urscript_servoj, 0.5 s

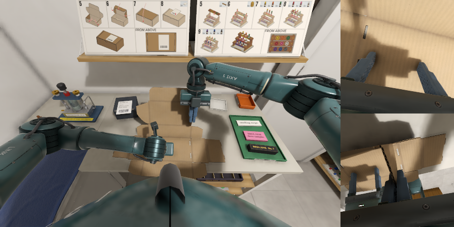R joints 82 23 -87 80 -83 97 -120, 465 -93 144, -27 1 -96, -5 -100 0, 2. L joints 63 25 -100 115 -150 84 -85, 395 41 18, 46 -2 -89, -5 -100 0, 80. Torso joints 456. Base. Head 0 46. Camera 108 0 545, 70 0 -72, 0 -100 0
servoj([1.4382, 0.4097, -1.5186, 1.3916, -1.4493, 1.6908, -2.0973]) # right
rq_move(250) # right
servoj([1.0933, 0.4335, -1.7492, 2.0027, -2.6146, 1.4604, -1.4768]) # left
rq_move(70) # left
set_torso([0.456])
set_base([0.000, 0.000, 0.0000])
set_head([-0.0007, 0.8013])

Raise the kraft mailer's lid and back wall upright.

servoj([1.4333, 0.4970, -1.5015, 1.5359, -1.4781, 1.6300, -2.0460]) # right
rq_move(227) # right
servoj([1.0842, 0.4313, -1.7642, 1.9819, -2.6104, 1.4417, -1.4945]) # left
rq_move(71) # left
set_torso([0.455])
set_base([0.000, 0.000, -0.0001])
set_head([-0.0023, 0.8009])
